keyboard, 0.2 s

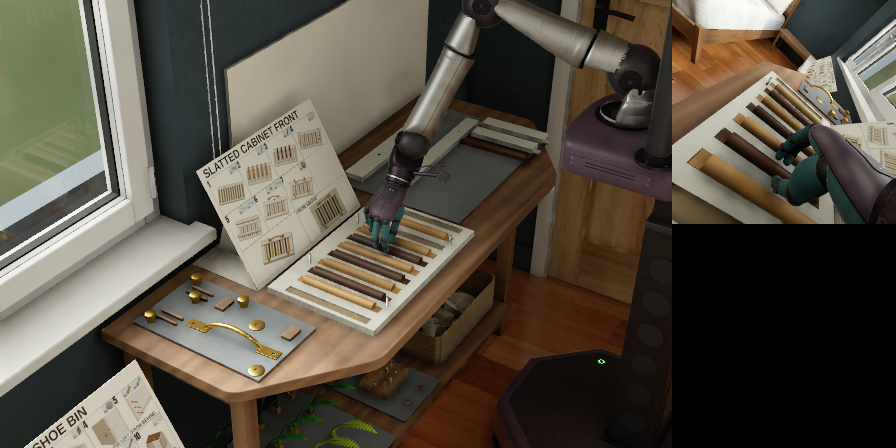R 106 1344 1955, -5 100 -1, -54 -3 -84, 21, tips 15 28 124, 24 65 125, 7 65 125, -10 42 56, -22 42 50. Base. Camera 1382, -1 55 83, 100 1 0

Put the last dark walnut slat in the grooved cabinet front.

> d17 r12 w27 z6 thumb 0 -3 0 index 0 2 0 middle 0 4 0 ring 0 -1 4 little 0 -1 2
